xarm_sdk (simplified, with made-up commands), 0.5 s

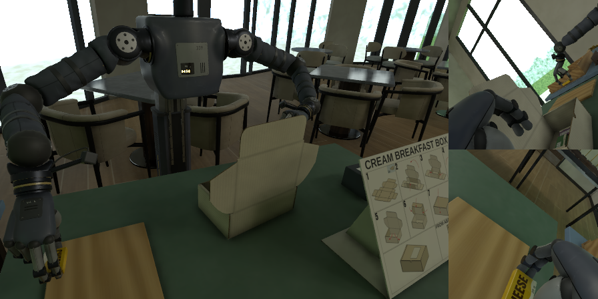R 549 -515 872, 0 0 -100, 98 -19 0, 55, tips 15 7 124, 23 78 125, 6 78 125, -9 40 58, -21 40 53. L 420 180 941, 26 -66 -71, -26 66 -71, 27, tips 15 -26 124, 24 -67 125, 7 -68 125, -10 -40 66, -22 -39 60. Base. Camera 1042 -454 1311, -75 49 -44, 53 85 3
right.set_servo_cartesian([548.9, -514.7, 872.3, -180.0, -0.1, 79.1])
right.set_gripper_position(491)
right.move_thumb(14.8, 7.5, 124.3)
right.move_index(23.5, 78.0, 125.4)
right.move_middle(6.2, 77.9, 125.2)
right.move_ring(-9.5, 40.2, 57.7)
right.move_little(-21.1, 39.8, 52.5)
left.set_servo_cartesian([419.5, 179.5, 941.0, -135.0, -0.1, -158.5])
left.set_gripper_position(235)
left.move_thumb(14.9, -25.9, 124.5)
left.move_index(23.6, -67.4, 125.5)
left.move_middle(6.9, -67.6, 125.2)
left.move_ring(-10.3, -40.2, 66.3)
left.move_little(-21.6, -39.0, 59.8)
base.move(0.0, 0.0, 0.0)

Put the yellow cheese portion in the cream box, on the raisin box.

right.set_servo_cartesian([533.7, -439.4, 899.6, -180.0, -0.1, 81.8])
right.set_gripper_position(359)
right.move_thumb(15.6, 19.8, 123.9)
right.move_index(23.5, 71.4, 125.1)
right.move_middle(6.5, 71.2, 124.2)
right.move_ring(-10.3, 42.3, 56.0)
right.move_little(-21.1, 40.8, 51.3)
left.move_thumb(15.0, -25.8, 124.5)
left.move_index(23.6, -67.3, 125.5)
left.move_middle(7.0, -67.6, 125.5)
left.move_ring(-10.4, -40.1, 66.1)
left.move_little(-21.1, -39.2, 59.3)
